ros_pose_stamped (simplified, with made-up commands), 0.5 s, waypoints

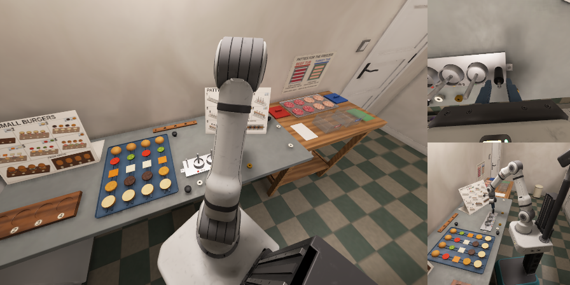R 288 -352 91, -16 7 -98, -39 -92 0, 32. Base. Head -43 47. Camera -18 95 690, 50 -47 -73, -68 -73 0
pose: {position: {x: 0.2878, y: -0.3520, z: 0.0910}, orientation: {x: -0.976, y: 0.199, z: 0.087, w: 0.016}}
gripper: {position: 0.0322}
base: {forward: 0.0000, left: 0.0000, turn_left: 0.000}
head: {pan: -0.754, tilt: 0.823}

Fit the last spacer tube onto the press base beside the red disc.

pose: {position: {x: 0.3651, y: -0.3191, z: 0.1715}, orientation: {x: -0.993, y: 0.107, z: 0.058, w: 0.004}}
base: {forward: 0.0000, left: 0.0000, turn_left: -0.001}
